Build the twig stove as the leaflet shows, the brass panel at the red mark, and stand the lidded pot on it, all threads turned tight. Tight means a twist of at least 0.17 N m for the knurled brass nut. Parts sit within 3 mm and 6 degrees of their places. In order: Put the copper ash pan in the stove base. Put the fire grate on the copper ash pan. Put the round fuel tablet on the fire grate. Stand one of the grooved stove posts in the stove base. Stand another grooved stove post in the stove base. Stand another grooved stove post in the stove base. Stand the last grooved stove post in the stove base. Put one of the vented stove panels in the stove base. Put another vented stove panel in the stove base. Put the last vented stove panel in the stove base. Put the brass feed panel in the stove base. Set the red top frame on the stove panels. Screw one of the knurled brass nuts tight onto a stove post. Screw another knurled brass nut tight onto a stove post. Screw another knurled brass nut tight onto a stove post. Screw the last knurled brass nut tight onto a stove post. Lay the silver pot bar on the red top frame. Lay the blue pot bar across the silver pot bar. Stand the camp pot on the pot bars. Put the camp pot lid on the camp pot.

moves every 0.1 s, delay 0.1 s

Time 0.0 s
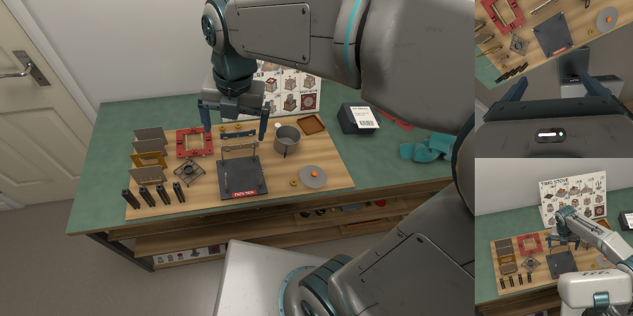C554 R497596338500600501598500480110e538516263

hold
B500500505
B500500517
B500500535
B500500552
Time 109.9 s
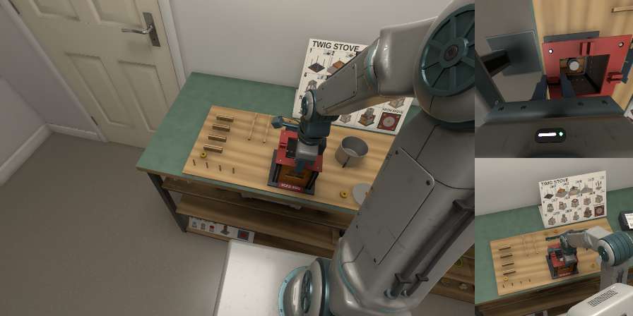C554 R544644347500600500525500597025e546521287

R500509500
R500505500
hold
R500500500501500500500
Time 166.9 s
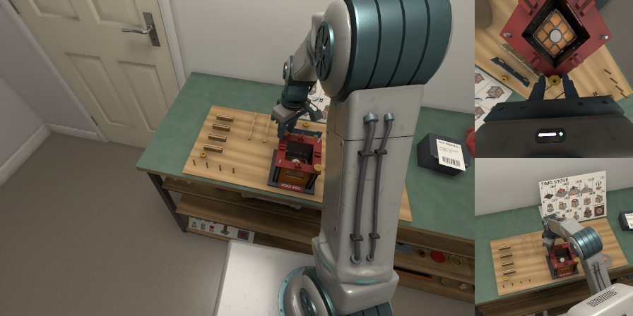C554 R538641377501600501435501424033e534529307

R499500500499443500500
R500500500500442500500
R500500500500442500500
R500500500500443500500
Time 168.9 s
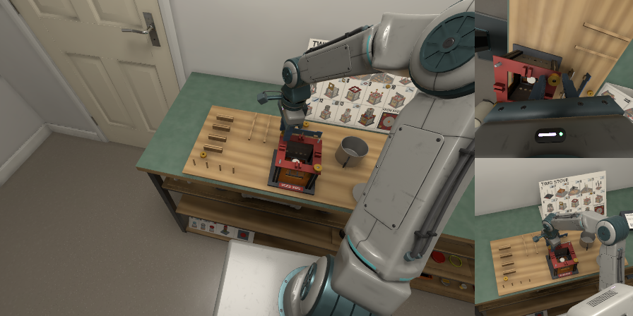C554 R538641377501600501468499595033e566534309

R500500500500443500500
R500500500500443500500
R499500500500443500500
R499500500500446500500
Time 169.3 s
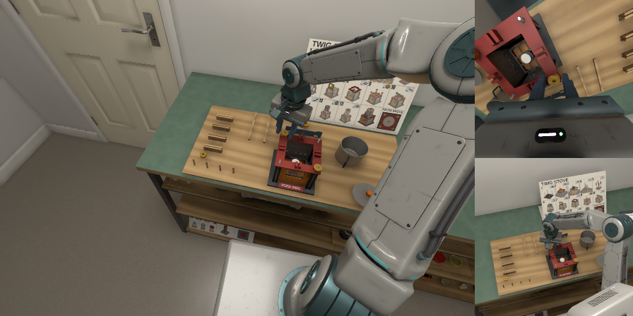C554 R538641377501600501408500540033e575539311

R500500500500465500500
hold
hold
R500500500500500500466
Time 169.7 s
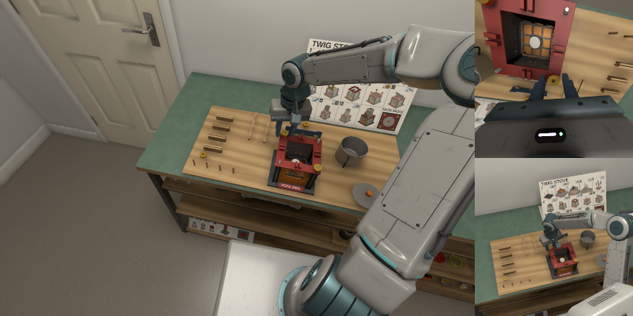C554 R538641377501600501400501500033e578541312

R500501500
hold
hold
hold
hold
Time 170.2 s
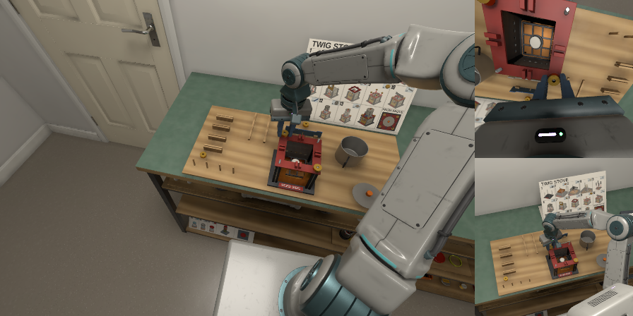C554 R538641377501600501400501499024e578541312

R499501500500524501500
R500501500500547501500
R500501500500557500500
R500501500500558500500
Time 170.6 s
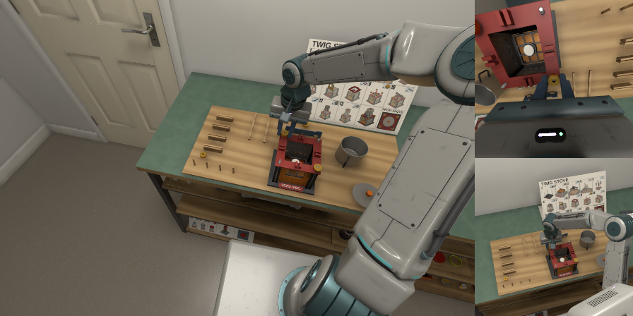C554 R538641377500600501413500550024e572538311

R500501500500558500500
R500501500500558500500
R500501500500557500500e483493498
R500501500500557500500
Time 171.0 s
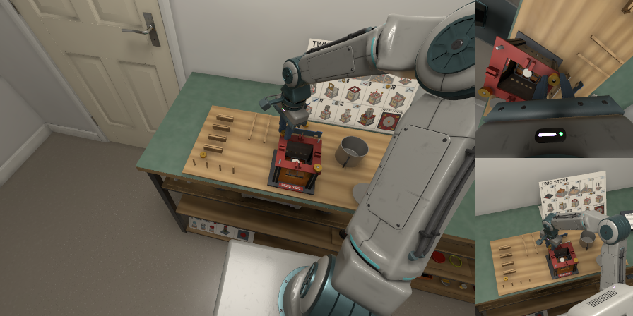C554 R538641377500600501479499598024e564534309

R500501500500558500500
R501501500500558500500
R501501500500558500500
R501501500500557500500
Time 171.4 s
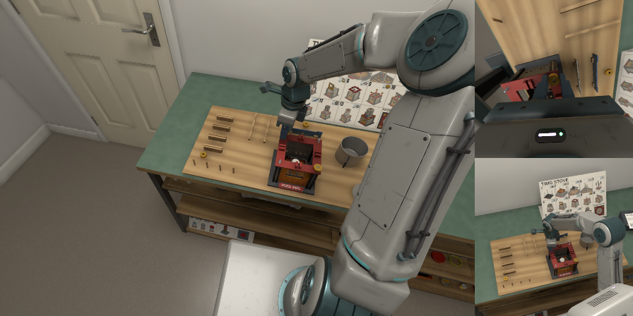C554 R538641377500600501559499581024e557531308

R501501500500557500500
R501501500500558500500
R501501500500558500500
R501500500500557500500
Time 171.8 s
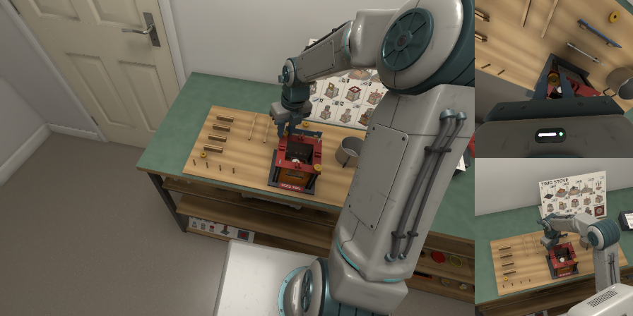C554 R538642377500600501599500510024e549530308

R501500500500557500500
R501500500500558500500e489499499
R501500500500558500500
R501500500500557500500
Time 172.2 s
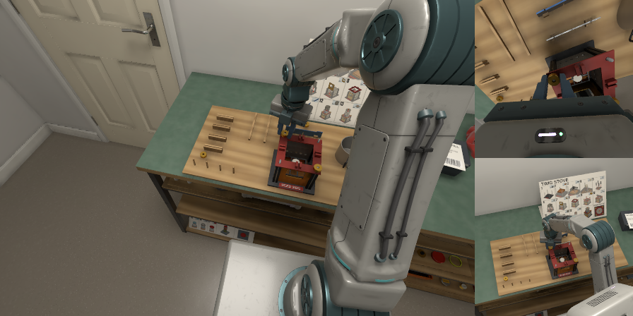C554 R538641377501600501574500433024e544529307

R501500500500557500500
R501500500501558500500
R501500500501558500500
R501500500501557500500
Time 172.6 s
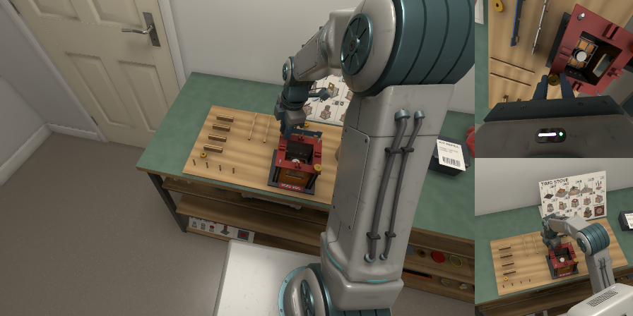C554 R538642377500600500500500400024e538529307

R501500500501557500500
R501500501501558500500
R501500501501558500500
R501499501501554500510
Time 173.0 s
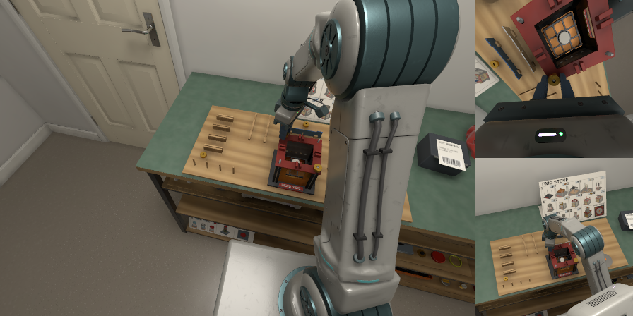C554 R538642377500600500426500433024e532530307

R502499501501534499509
R501500500500509499500
R500501499500479500500e509499500
R499501500500455500500
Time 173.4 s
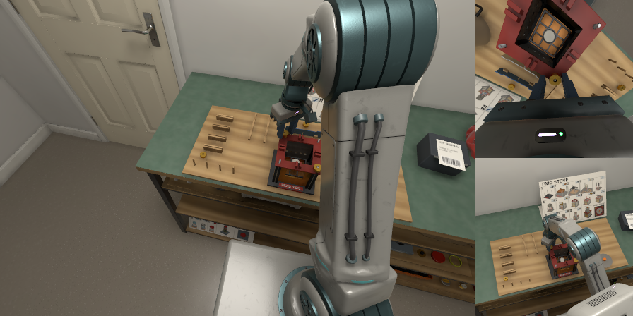C554 R538642377501600501415501447033e531530307

R500500500500444500500
R499500500500442500500
R500500500500443500500
R501499500499443500500
